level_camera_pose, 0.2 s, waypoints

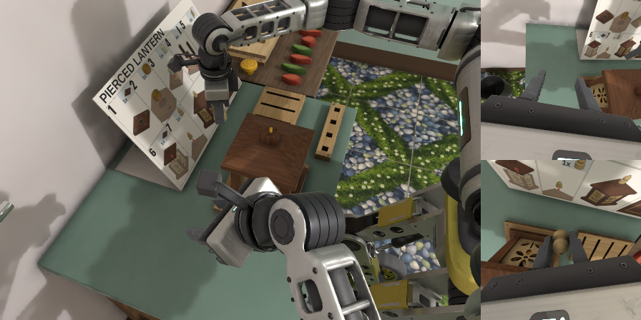R -61 596 580, 0 100 0, -7 0 100, 29. L -59 480 249, -57 71 40, 57 0 82, 54. Base. Camera 746, -2 80 60, 100 2 0
R485649395500600500493500600029 L485620312443571540557500582054 B500500500

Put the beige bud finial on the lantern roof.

R485642393500600500477500597000
